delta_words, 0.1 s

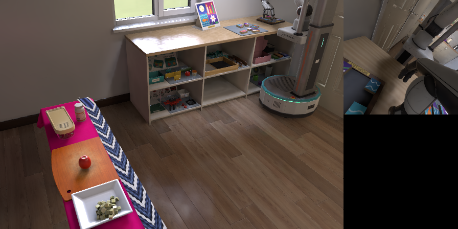R 1108 921 3463, 1 100 1, 50 0 -87, 90, tips 21 11 176, 34 122 178, 9 122 178, -14 57 94, -30 55 85. Base. Camera 1005, 0 54 84, 100 -1 0

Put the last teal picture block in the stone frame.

R left 50 down 2 near 32 tipnear 1 cw 1t500500500i500500500m500500500r500501500l500500500 B500500500
